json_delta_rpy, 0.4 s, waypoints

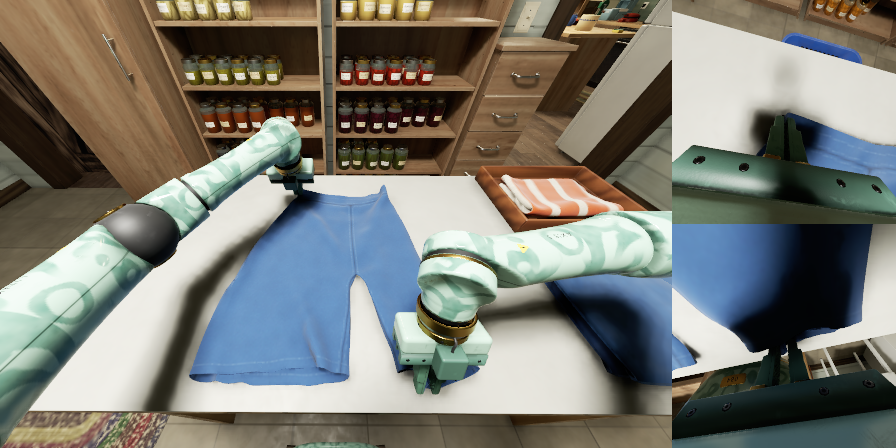R 266 -139 17, -38 0 -92, -1 -100 0, 12. L 728 110 32, 40 -2 -92, -1 -100 2, 3. Base. Head 0 46. Camera 201 0 432, 70 0 -72, 0 -100 0

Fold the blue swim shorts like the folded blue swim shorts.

{"right": {"position": {"x": -0.6, "y": -2.7, "z": -1.5}, "rotation": {"roll": 0.1, "pitch": 0.0, "yaw": 0.0}, "grip": 0.07}, "left": {"position": {"x": 0.4, "y": -0.2, "z": -0.1}, "grip": 0.00}, "base": {"forward": 0.1, "left": 0.0, "turn_left": 0.0}}
